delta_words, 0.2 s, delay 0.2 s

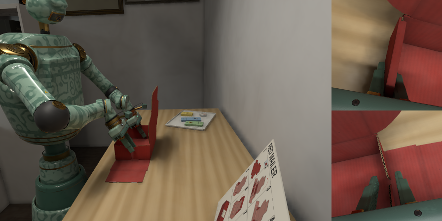R -161 425 881, 51 86 -4, -6 -1 -100, 30. L -132 464 1115, 48 88 -3, -7 0 -100, 10. Base. Camera 490, -1 29 96, 100 3 0

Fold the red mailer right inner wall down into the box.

R left 19 up 28 near 63 tipaway 1 tipleft 12 L right 1 down 2 near 1 tipright 1 close 1 B500500500
